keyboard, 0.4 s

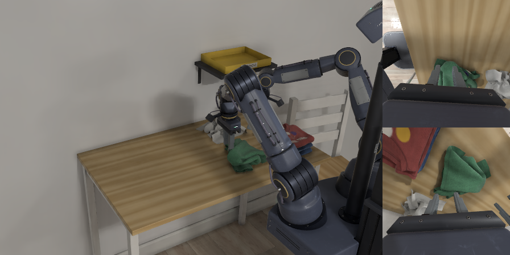R 273 846 1641, -19 98 7, -35 0 -94, 37. L 166 861 1497, 5 100 4, -42 -1 91, 30. Base. Camera 985, 1 47 88, 100 -2 0

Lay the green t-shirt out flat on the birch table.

R> a28 f30 w34 q5 L> d13 f26 s13 k1 e9 j2
